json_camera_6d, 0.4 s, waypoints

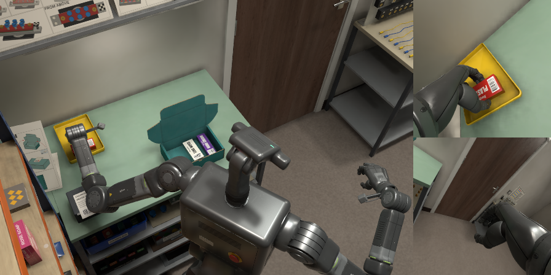R 595 157 1606, -6 23 97, -8 -97 23, 28, tips 15 26 124, 21 68 125, 4 68 125, -13 69 122, -28 71 109. L -538 35 1839, 0 65 76, 46 68 -58, 45, tips 15 -17 124, 24 -77 126, 6 -77 125, -10 -40 63, -21 -39 57. Base. Camera 2360, 2 -62 -78
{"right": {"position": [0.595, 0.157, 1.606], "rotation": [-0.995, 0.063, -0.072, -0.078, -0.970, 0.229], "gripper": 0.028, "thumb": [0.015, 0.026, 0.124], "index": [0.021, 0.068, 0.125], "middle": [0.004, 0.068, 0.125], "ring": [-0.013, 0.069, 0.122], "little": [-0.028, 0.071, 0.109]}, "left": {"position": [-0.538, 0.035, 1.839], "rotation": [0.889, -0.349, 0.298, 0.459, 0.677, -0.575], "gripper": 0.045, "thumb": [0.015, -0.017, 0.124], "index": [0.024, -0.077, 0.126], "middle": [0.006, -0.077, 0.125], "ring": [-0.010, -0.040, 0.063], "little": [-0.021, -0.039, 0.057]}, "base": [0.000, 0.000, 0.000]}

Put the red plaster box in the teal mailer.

{"right": {"position": [0.595, 0.157, 1.606], "rotation": [-0.995, 0.063, -0.073, -0.078, -0.970, 0.228], "gripper": 0.028, "thumb": [0.015, 0.026, 0.124], "index": [0.021, 0.068, 0.125], "middle": [0.004, 0.068, 0.125], "ring": [-0.012, 0.068, 0.122], "little": [-0.028, 0.071, 0.109]}, "left": {"position": [-0.537, -0.003, 1.793], "rotation": [0.889, -0.349, 0.298, 0.459, 0.678, -0.575], "gripper": 0.030, "thumb": [0.016, -0.034, 0.121], "index": [0.023, -0.066, 0.123], "middle": [0.006, -0.068, 0.123], "ring": [-0.010, -0.040, 0.059], "little": [-0.021, -0.040, 0.054]}, "base": [0.000, 0.000, 0.000]}
